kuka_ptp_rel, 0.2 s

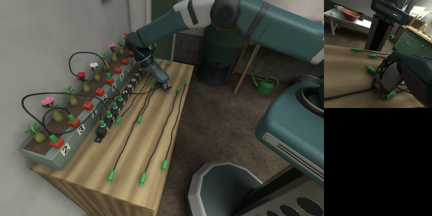R joints -22 72 53 96 -152, 546 167 847, 0 -31 -95, -100 0 0, 0, tips 18 37 106, 19 52 107, 7 43 68. Torso joints 657. Base. Camera 112 580 1335, 50 -47 -72, -64 -77 6

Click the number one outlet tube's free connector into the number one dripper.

PTP_REL {A1 -0.01, A2 -0.41, A3 0.23, A4 0.18, A5 0.01}
SET_thumb({thumb_x 0.0, thumb_y 1.0, thumb_z -0.3})
SET_index({index_x 0.0, index_y -1.1, index_z -0.5})
SET_middle({middle_x 0.0, middle_y 0.0, middle_z -1.0})
